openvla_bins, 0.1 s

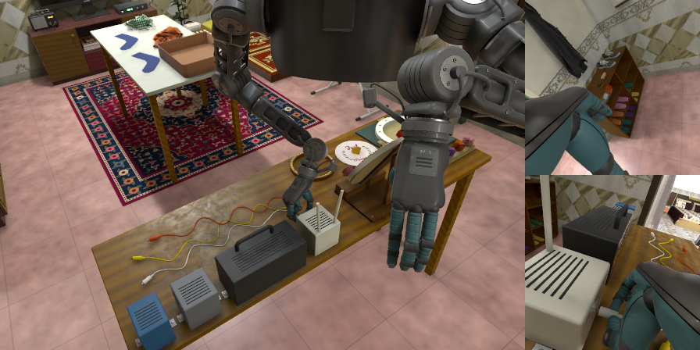R 124 140 1167, 22 90 37, -86 36 -36, 1, tips 16 34 106, 19 55 108, 7 45 62, -10 43 55. L 201 81 556, 5 77 64, 26 -63 73, 96, tips 15 12 123, 21 -106 124, 4 -106 125, -13 -107 122. Base. Camera 891, -6 -77 -64

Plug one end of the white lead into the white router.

129 129 127 128 128 128 0 129 129 128 129 128 127 128 128 128 128 128 128 128 128 128 128 128 128 255 128 128 128 128 128 128 128 128 128 128 128 128 128 128 128
